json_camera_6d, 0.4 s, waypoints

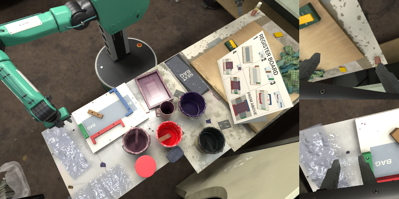R -436 122 977, 2 36 93, 85 -50 17, 36. L 545 -568 1137, 41 38 83, 12 -93 36, 110. Base. Camera 1056, 1 -37 -93
{"right": {"position": [-0.436, 0.122, 0.977], "rotation": [-0.526, -0.788, 0.319, 0.850, -0.499, 0.171], "gripper": 0.036}, "left": {"position": [0.545, -0.568, 1.137], "rotation": [-0.902, 0.047, 0.429, 0.122, -0.926, 0.358], "gripper": 0.110}, "base": [0.000, 0.000, 0.000]}

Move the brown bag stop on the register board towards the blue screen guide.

{"right": {"position": [-0.437, 0.110, 0.986], "rotation": [-0.555, -0.774, 0.307, 0.830, -0.539, 0.140], "gripper": 0.036}, "left": {"position": [0.545, -0.568, 1.138], "rotation": [-0.902, 0.047, 0.429, 0.122, -0.926, 0.358], "gripper": 0.110}, "base": [0.000, 0.000, 0.000]}
